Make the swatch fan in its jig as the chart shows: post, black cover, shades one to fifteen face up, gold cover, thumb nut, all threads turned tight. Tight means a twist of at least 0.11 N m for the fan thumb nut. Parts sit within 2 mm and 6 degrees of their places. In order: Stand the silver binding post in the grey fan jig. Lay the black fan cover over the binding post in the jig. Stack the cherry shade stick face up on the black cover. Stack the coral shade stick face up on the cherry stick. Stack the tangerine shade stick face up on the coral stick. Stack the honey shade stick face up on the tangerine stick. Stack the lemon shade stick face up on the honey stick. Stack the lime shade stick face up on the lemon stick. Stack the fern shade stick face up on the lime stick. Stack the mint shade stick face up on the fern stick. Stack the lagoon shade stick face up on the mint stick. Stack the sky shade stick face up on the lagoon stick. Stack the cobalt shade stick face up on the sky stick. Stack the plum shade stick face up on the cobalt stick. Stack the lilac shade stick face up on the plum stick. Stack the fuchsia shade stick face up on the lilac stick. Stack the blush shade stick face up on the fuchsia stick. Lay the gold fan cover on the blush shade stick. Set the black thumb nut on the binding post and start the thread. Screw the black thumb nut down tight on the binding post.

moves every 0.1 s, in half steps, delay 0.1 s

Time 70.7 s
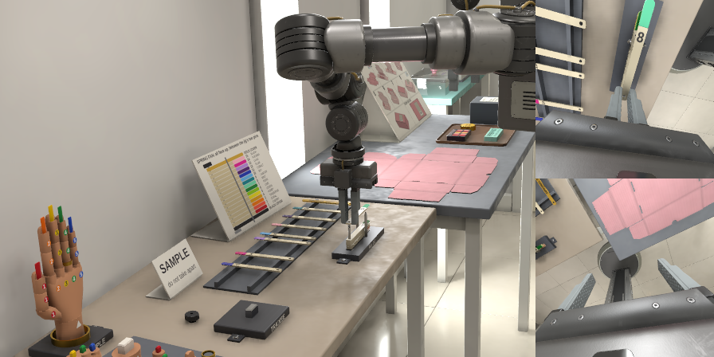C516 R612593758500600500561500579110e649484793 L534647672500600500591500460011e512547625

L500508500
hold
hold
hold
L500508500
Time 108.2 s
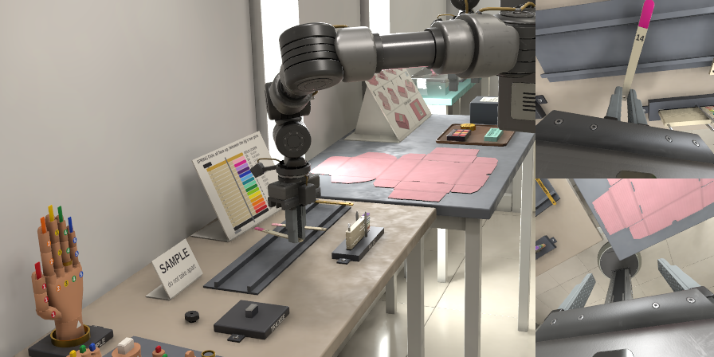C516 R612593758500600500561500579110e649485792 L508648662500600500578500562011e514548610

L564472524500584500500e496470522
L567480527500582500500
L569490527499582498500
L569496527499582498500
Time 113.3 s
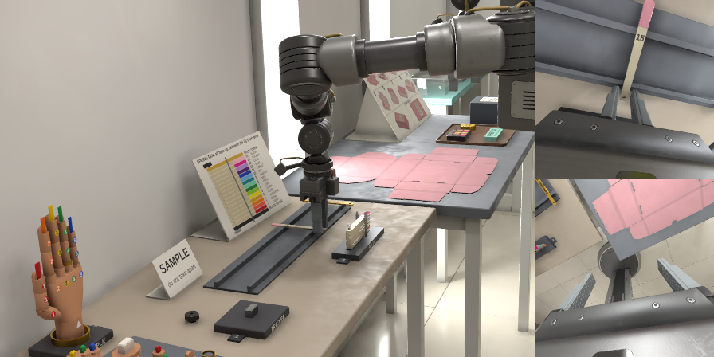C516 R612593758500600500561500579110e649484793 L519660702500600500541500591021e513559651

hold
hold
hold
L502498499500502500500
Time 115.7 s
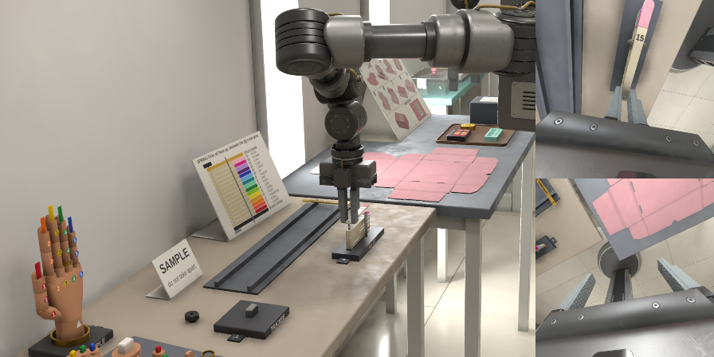C516 R612593758500600500561500579110e649484793 L533646672500600500591500459011e512544625

hold
L501502502
L501504502
L501508502
L500510500
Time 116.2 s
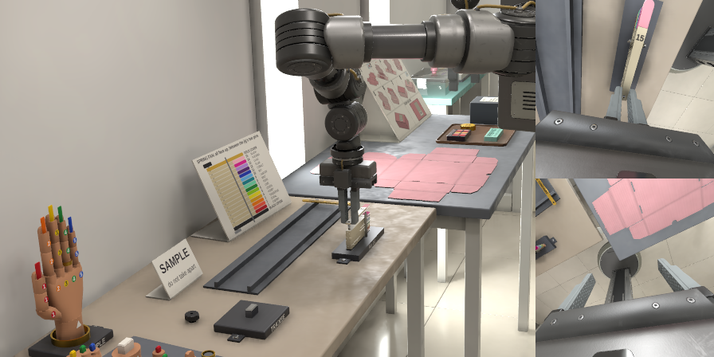C516 R612593758500600500561500579110e649484793 L533646672500600500591499459011e512545626

hold
hold
L500500500
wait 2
L500508500
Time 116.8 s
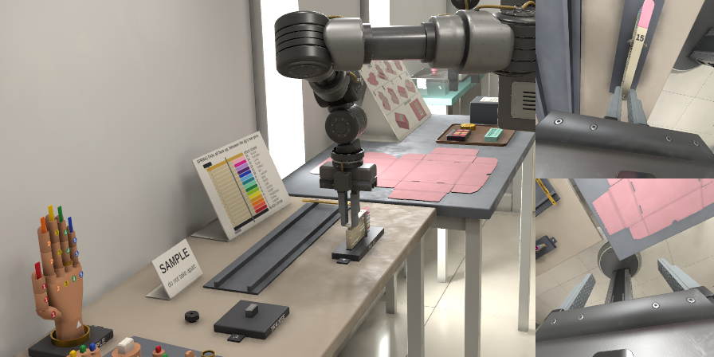C516 R612593758500600500561500579110e649484793 L533648672500600500591500459011e511546626

L500514500500500500510
hold
hold
hold
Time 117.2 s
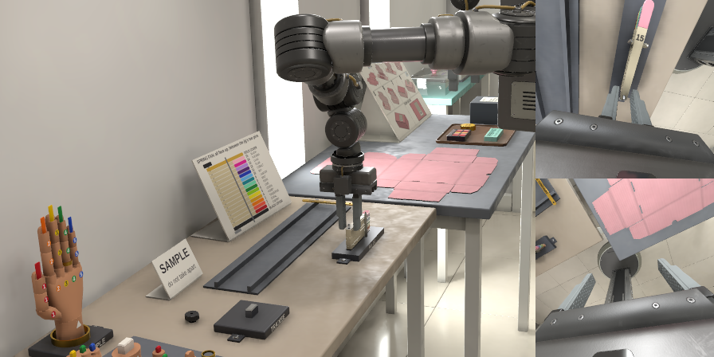C516 R612593758500600500561500579110e649484793 L533649672500600500591500459021e511547626

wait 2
L500482500500494500500
L502468506500484500500
L504470539500468500500
L507486577500450500500
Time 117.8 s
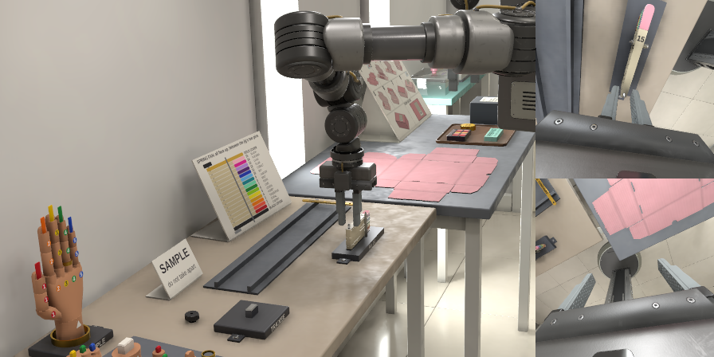C516 R612593758500600500561500579110e649484793 L534645673500600500594500466021e511544628

L508494613500434500500e504496614
L509498629500424500500e509494623
L510498633500422500500e517504622
L512500632500420500500e525512620
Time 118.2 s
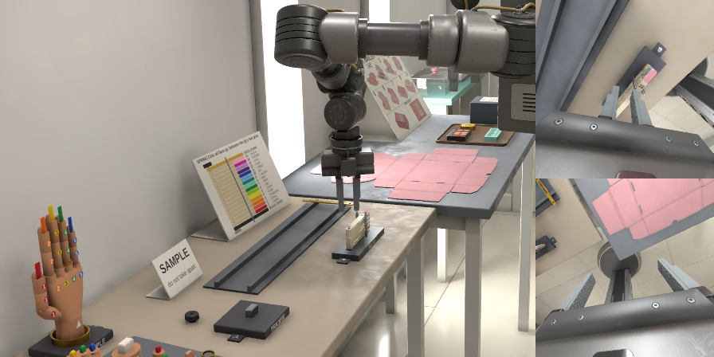C516 R612593758500600500561500579110e649484792 L535644696501600500599500512021e513544651

L511512629500420500500
L509520631501418502500
L510534627501420502500
L509540625501422502500
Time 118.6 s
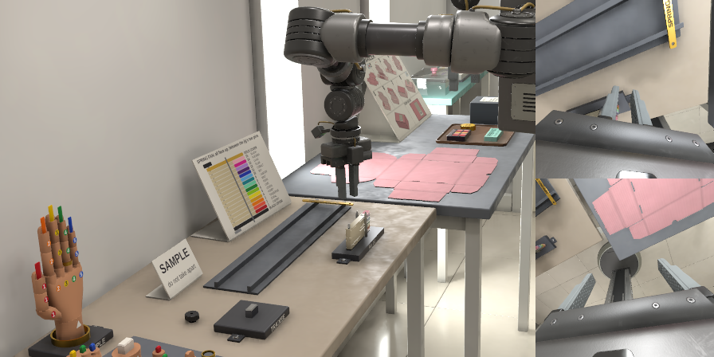C516 R612593758500600500561500579110e649485792 L537647722500600500578500563021e520550674

L508546613501432502500
L506546594501444502500
L504544560503466501500
L499536525
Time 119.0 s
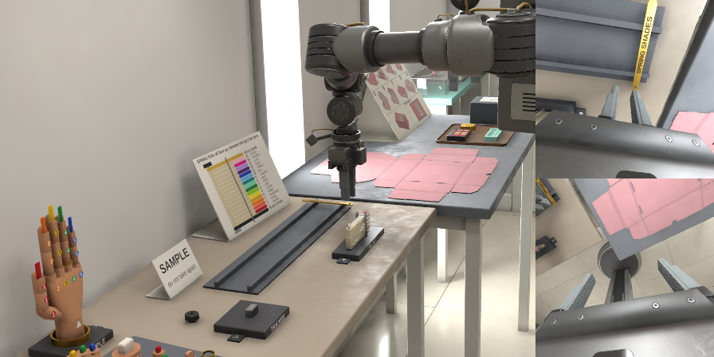C516 R612593758500600500561500579110e649485792 L539656744500600499543500590021e531561691

L497524503
hold
L499502498500502500500
hold
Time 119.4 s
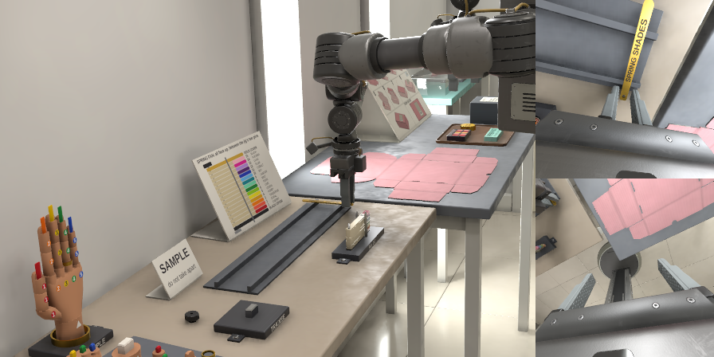C516 R612593758500600500561500579110e650485792 L539660745500600500541500591021e532563691

hold
L500498500500500500479
hold
hold
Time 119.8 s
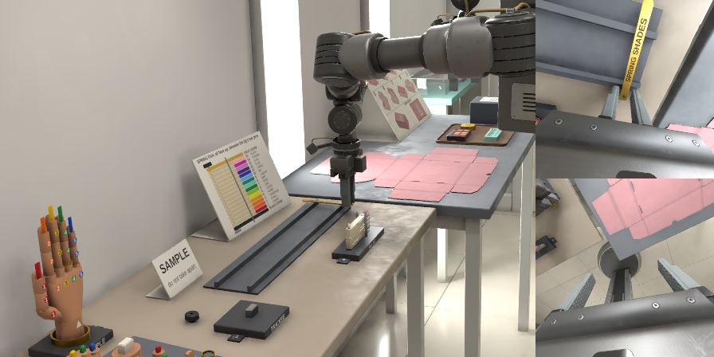C516 R612593758500600500561500579110e650485792 L539660745500600500542500591021e532563691

hold
hold
hold
L499490498
L500474494
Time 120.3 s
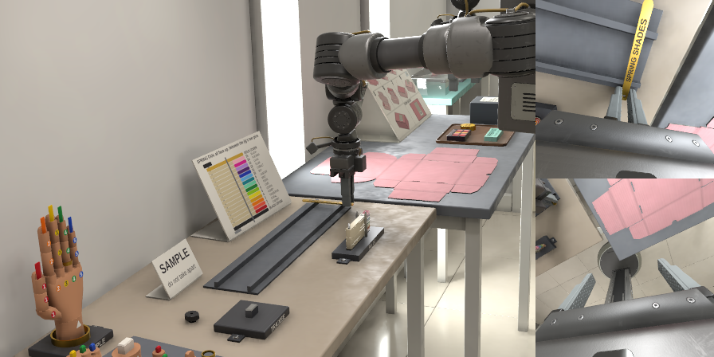C516 R612593758500600500561500579110e650485792 L539660745500600500542500591011e532562691

L497458471500514500500
L494452433500540500500
L493454402500560500500e446442420
L493458389499570498500
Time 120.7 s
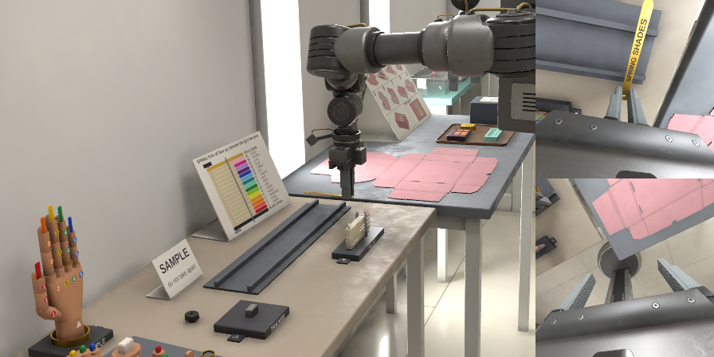C516 R613593758500600500561500579110e649485792 L538652737500600500557500582011e524554681

L492462385499572498500
L492472385499572498500
L490480382498574501500
L492490381498574501500
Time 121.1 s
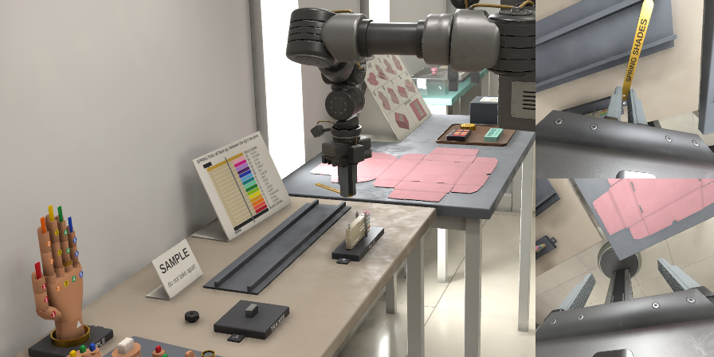C516 R612593758500600500561500579110e649484793 L536645714500600501589500545011e516545662

L492496379500574500500
L490500382499572498500
L491502383497572499500
L493502391498568501500e494490399
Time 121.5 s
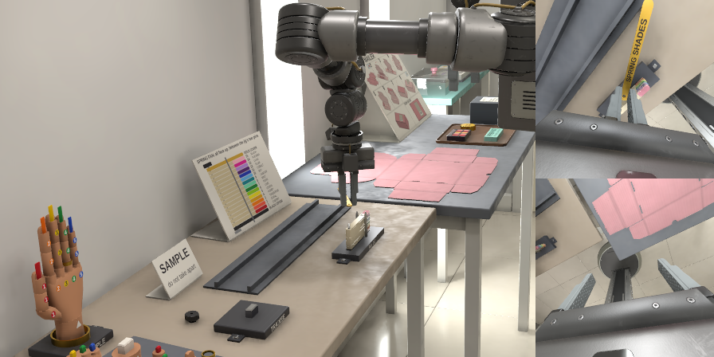C516 R612593758500600500561500579110e649484793 L535644690500600500600500496011e512544640

L494500408500556500500
L496500434500540500500
L497504463500524500500e502516453
L498508486e501524477
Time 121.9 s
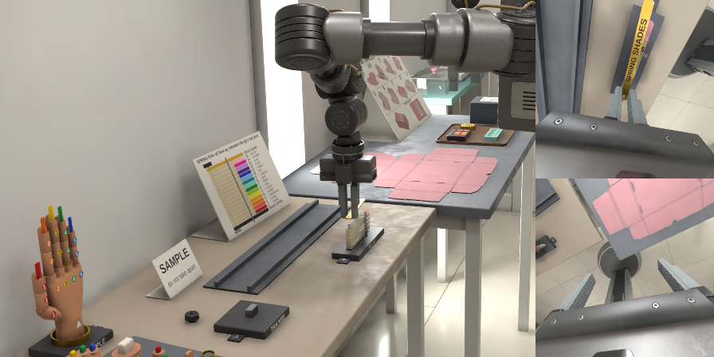C516 R613593758500600500561500579110e649485792 L534644673500600500592500461011e512544625

L499510496e500520494
Le500508500
Re496498501
hold
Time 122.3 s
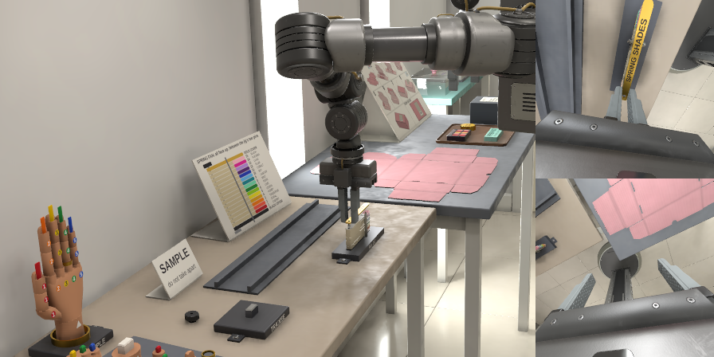C516 R612593758500600500561500579110e650485792 L533646672500600500591500459011e512546624

hold
hold
L501500502
hold
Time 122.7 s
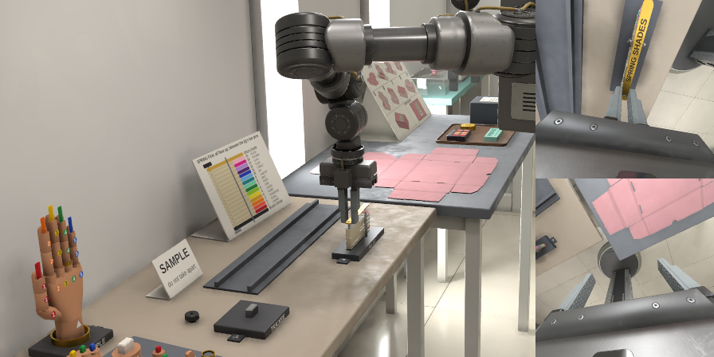C516 R612593758500600500561500579110e649485792 L533646672500600500591500459011e512546624

L501500504
hold
hold
hold
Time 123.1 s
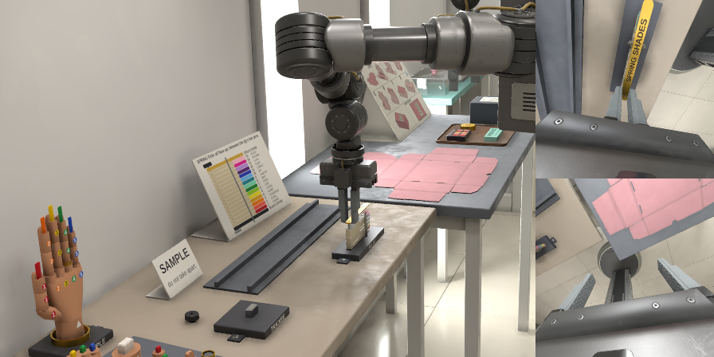C516 R612593758500600500561500579110e649485792 L533646673500600500591500459011e512546625

L500502500
L500504500500502500500
L500508500
L500510500
hold
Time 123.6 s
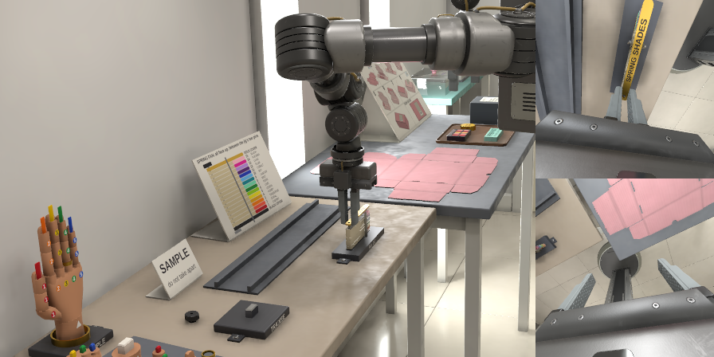C516 R612593758500600500561500579110e649485792 L533647673500600500591500458011e512547625

hold
L500500500
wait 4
L501500497
hold
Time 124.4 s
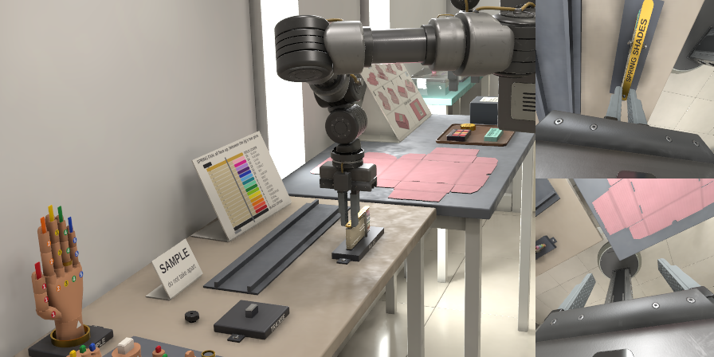C516 R612593758500600500561500579110e649485792 L533648672500600500591500458011e512547625

hold
hold
L500504500
L500508500500500500510
hold
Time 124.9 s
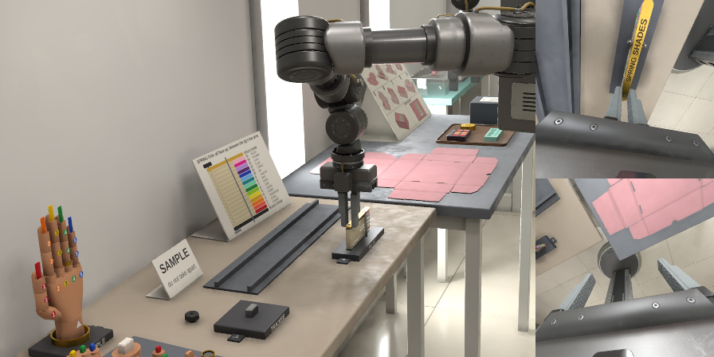C516 R612593758500600500561500579110e649485792 L534648672500600500591500458011e511548625

hold
L500500500
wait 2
L500484500500494500500
L500468500500484500523
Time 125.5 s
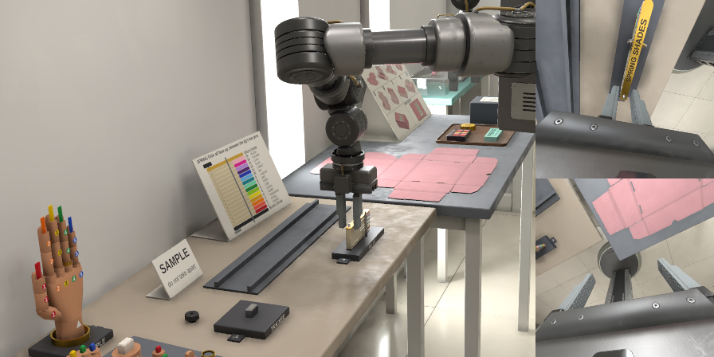C516 R612593758500600500561500579110e649485792 L533649672500600500591500458021e512548625

L497450499500466500500
L494442494500448500500
L482444483498430501500
L469454468498416501500
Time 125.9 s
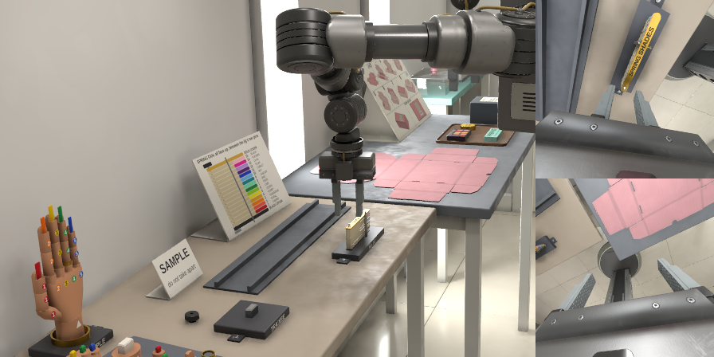C516 R612593758500600500561500579110e649485792 L532639672500600501599500485044e513541620

L452466454499410498500
L440474443500408500500
L431484433500408500500e524496415
L423490428500408500500e527500418
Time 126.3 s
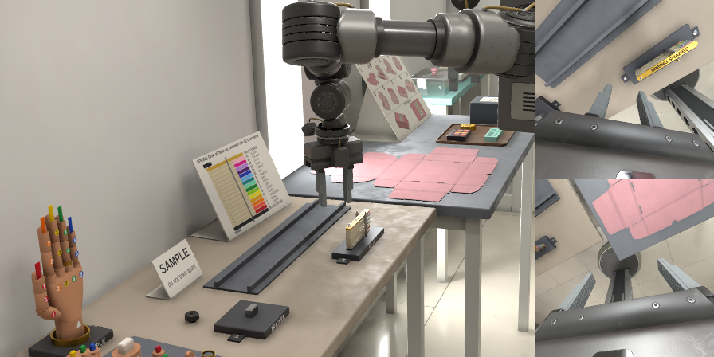C516 R612593758500600500561500579110e649485792 L523632662500600500589500545044e516539605

L414496420500408500500
L409502415498410501500
L404508413498410501500
L401514411498408501500
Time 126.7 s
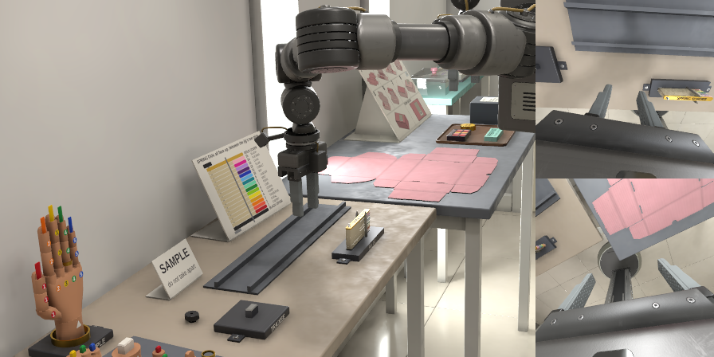C516 R613593758500600500561500579110e649485792 L505631646501600500544499590044e522542590

L401518411498410501500
L402520413499410503500e507510487
L404524413499410503500
L406526414499410503500
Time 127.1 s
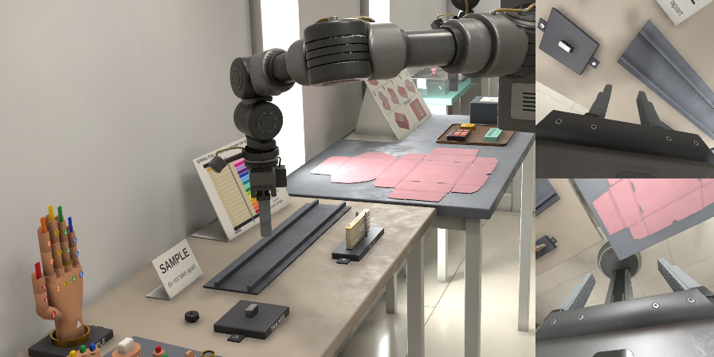C516 R612593758500600500561500579110e649485792 L485635628501600500481500598044e524545586

L410530419498410501500
L412534425498408501500
L420538433498408501500
L431540440499410503500
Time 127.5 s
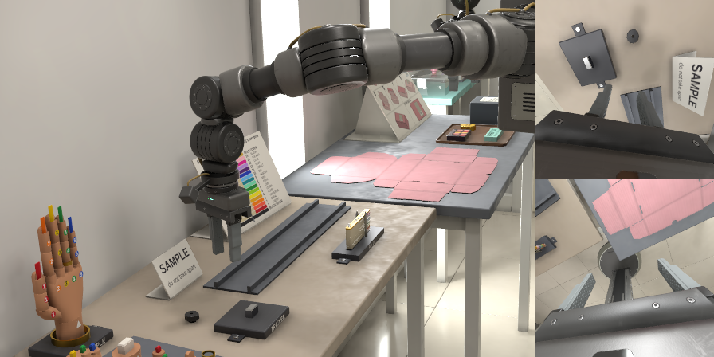C516 R612593758500600500561500579110e649485792 L468641611501600501426501567044e520550594

L443542451497418503500
L455546462498426501500
L468552477498440501500
L482552489498456501500e491558559
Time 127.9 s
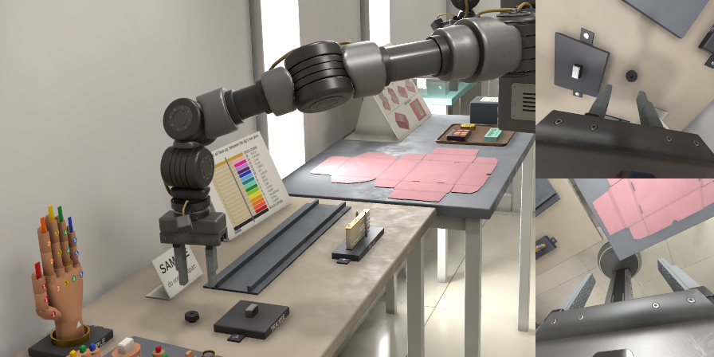C516 R613593758500600500561500579110e649485792 L457650601501600501401501517044e515562608

L492546496498476501500e498542534
L497534499e500530521
L500518500e501516510
Le501506502
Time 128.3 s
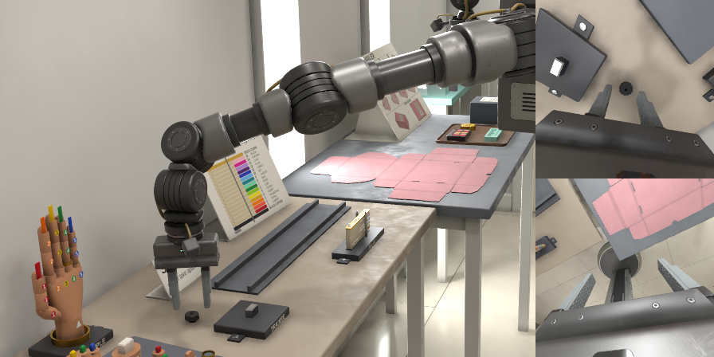C516 R612593758500600500561500579110e649485792 L455658600501600500400501502044e515569614

hold
L501500502
hold
hold
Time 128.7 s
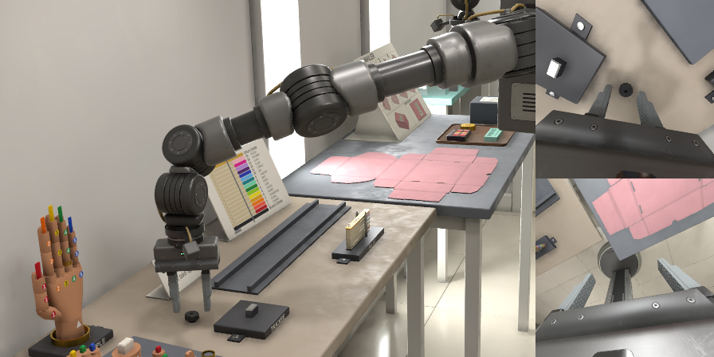C516 R612593758500600500561500579110e649485792 L455659601501600500400501502044e515569613

L498512501
L496522501
L497524503
L497516503500500500460
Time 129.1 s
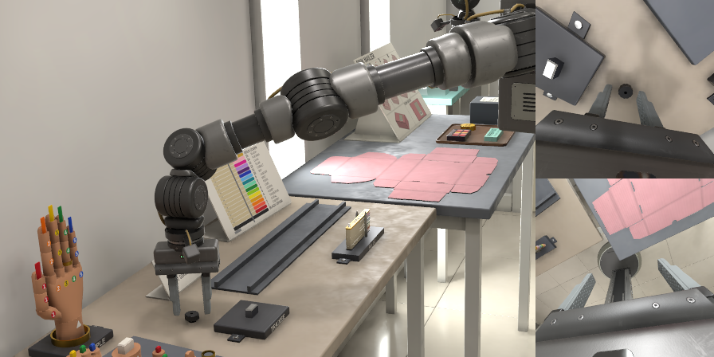C516 R612593758500600500561500579110e649485792 L455661601501600500400501502044e515573616

L499510503501500502460
L500502500501500502460
L501498497500500500473
L500496500
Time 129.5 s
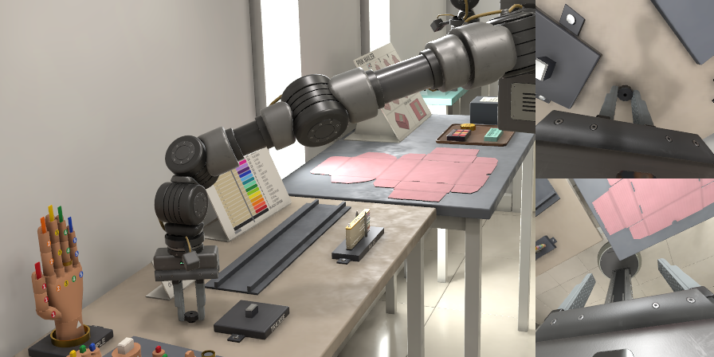C516 R612593758500600500561500579110e649485792 L455663601500600500400500502024e515574617

L501480502
L506464505500498500500
L522460516500494500500
L539464532500492500500
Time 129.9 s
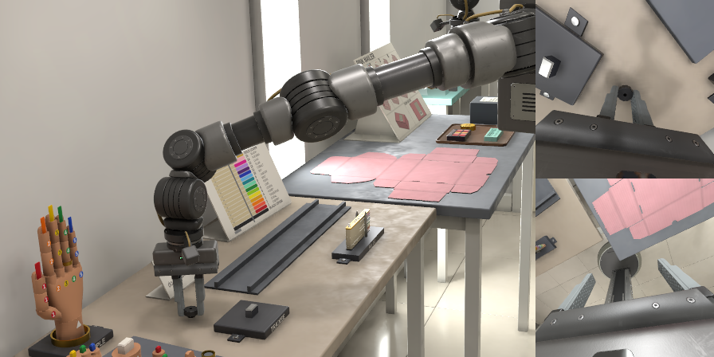C516 R612593758500600500561500579110e649485792 L455659602500600500400500501024e515567611

L547466542500492500500e523446405
L555466548500488500500e523458420
L570466564502482499500e526464429
L585462578502478499500e525476438
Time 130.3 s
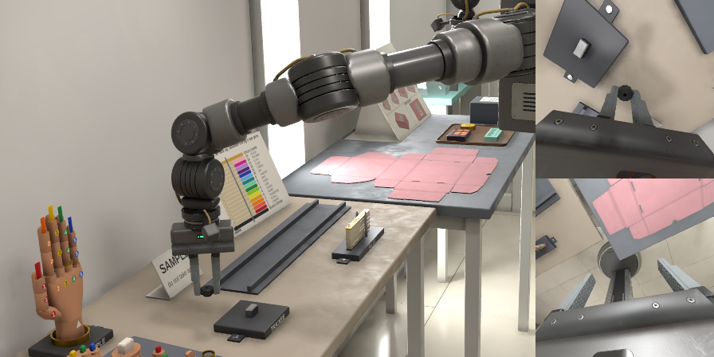C516 R612593758500600500561500579110e649484792 L465652610500600499400500493024e520558593

L593458584501476497500
L595464584499476498500
L596472585499474498500
L598484587501474497500
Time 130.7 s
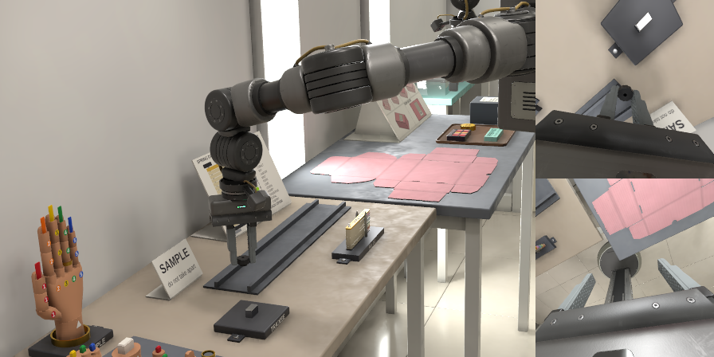C516 R613593758500600500561500579110e649484792 L483644627499600499403499477024e523555586

L599494589501474497500e489490518
L601500590501476497500e481482533
L601502590501476497500e474482550
L601504590501476496500e469486562
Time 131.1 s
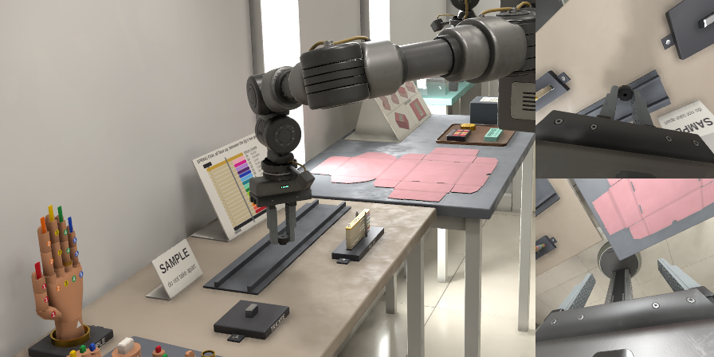C516 R612593758500600500561500579110e649484792 L502643644499600500408499460024e520553592

Re502502499 L599504589501474496500e468486579
L598504585499474498500e468494587
L595502584499476498500e470492597
Re500498500 L585504572499480498500e475488600
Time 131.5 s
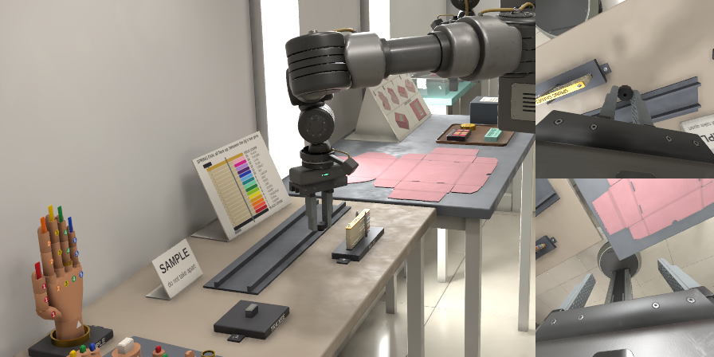C516 R612593758500600500561500579110e649485792 L522643661499600500417499445024e514551609

L560502552499486498500e483484579
Re498500501 L535504531499490498500e493496546
L515508514
L504512501
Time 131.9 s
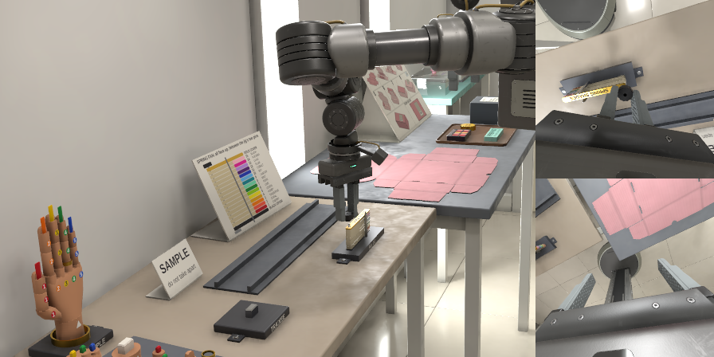C516 R613593758500600500561500579110e649485792 L533644671500600500422500437024e512550621

hold
hold
hold
L499502503500476500500
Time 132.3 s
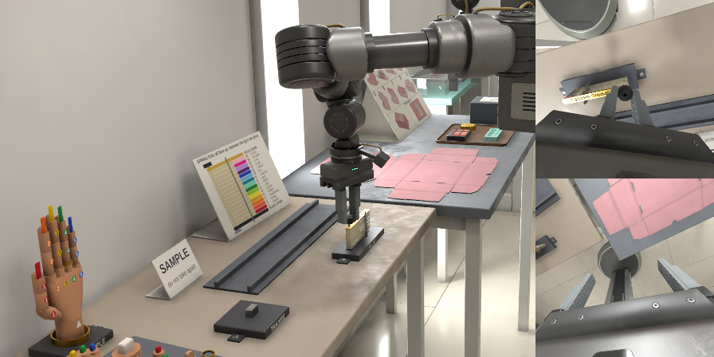C516 R612593758500600500561500579110e649485792 L533645671500600500422500437024e512550621

L499504503500456500500
L498506501500464500500
L498506501501484502500
L500506500
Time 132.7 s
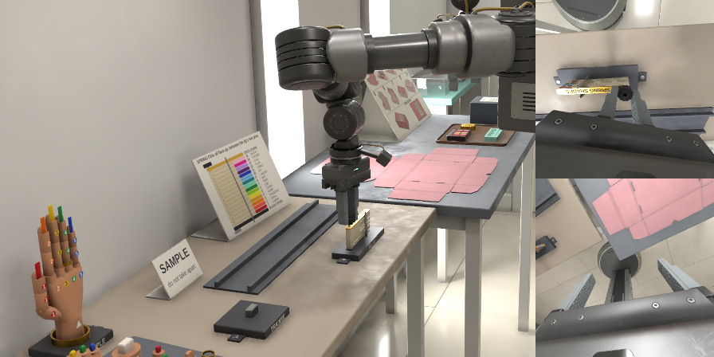C516 R612593758500600500561500579110e649485792 L532646671500600500437500422024e512552621

L500506500500500500500
hold
hold
hold
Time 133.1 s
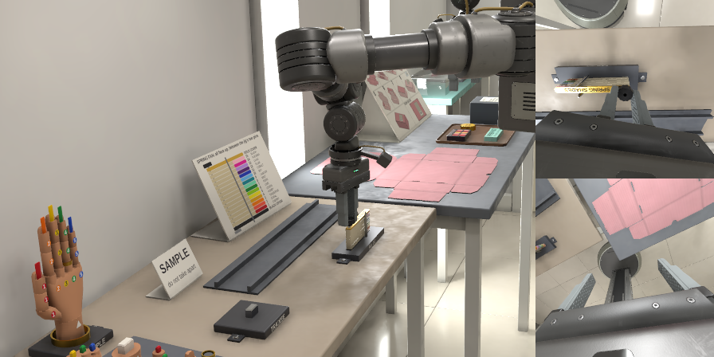C516 R613593758500600500561500579110e649485792 L532646672500600500438500422024e512552621

L502502499500550500504
Re500502500 L503502501500598500500e499496504
L503502501500624500500
L502502499500628500500
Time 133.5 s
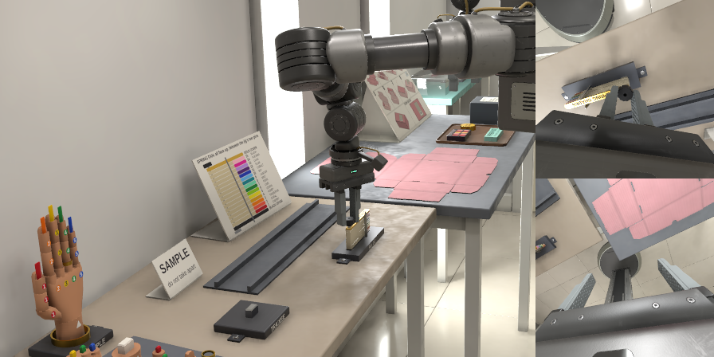C516 R613593758500600500561500579110e649485793 L533646672500600500407500464024e512551621

L502502499500628500500e499496504
L502502499500630500500
L502502499500628500500
L502502499500628500500e499496504
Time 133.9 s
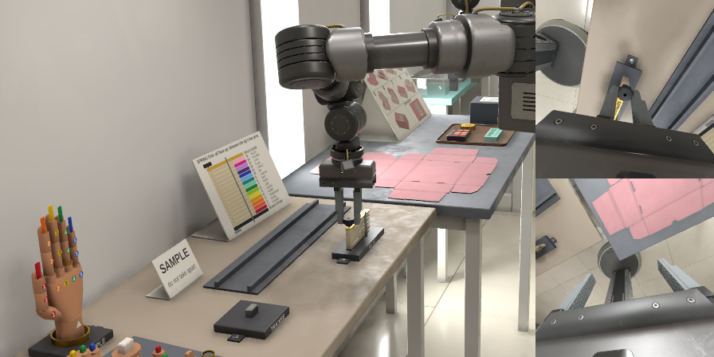C516 R613593758500600500561500579110e649485793 L533646672500600500413500550024e512551622

L501502497500626500500
L501502497500628500500
L501502497500628500500e499500498
L499502498500628500500
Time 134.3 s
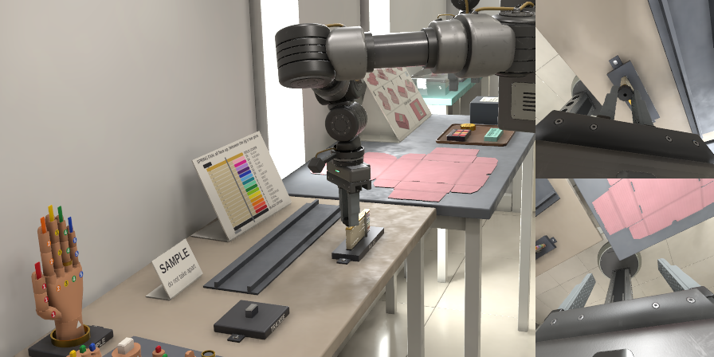C516 R613593758500600500561500579110e649485793 L534646671500600500483500599024e512550622

L499502498502626499500e501492502
L499502498502628499500
L497502499502628499500
L497502499500626500500
